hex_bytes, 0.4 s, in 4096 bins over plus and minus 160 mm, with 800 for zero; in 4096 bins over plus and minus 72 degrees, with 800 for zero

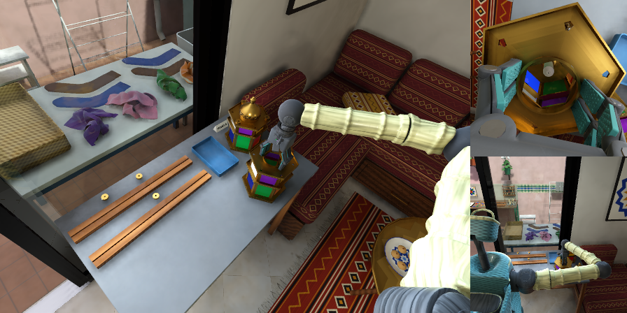R 254 755 629, 0 100 0, -73 0 68, 84. Base. Camera 948, 10 77 63, 99 -13 0

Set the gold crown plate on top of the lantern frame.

8148008648008008004E4800800800
